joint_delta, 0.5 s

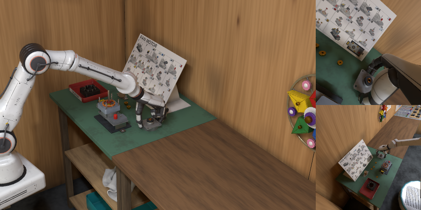R joints 17 23 98 6 25 -24, 726 -167 30, 2 -1 -100, 99 -17 2, 77, tips 22 16 177, 34 114 178, 9 114 178, -14 57 91, -30 55 82. Torso joints 366. Camera -601 -1577 1217, 61 62 -49, 72 -69 2

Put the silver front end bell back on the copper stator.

R500484486477534507485t501519498i499490499m500489498r500501492l500502494
